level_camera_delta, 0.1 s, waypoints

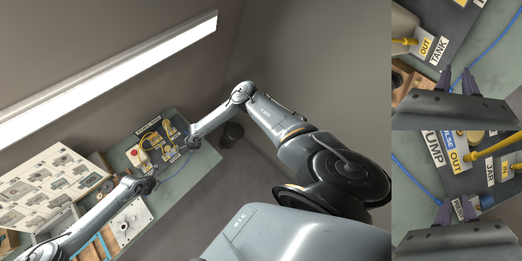R -49 871 282, -18 95 25, -53 -31 79, 28. L -256 871 51, -10 98 16, 87 16 -46, 28. Base. Camera 921, 0 91 41, 100 0 0

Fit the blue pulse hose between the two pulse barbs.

R511503491506490485500 L479499471484507506500 B500500500
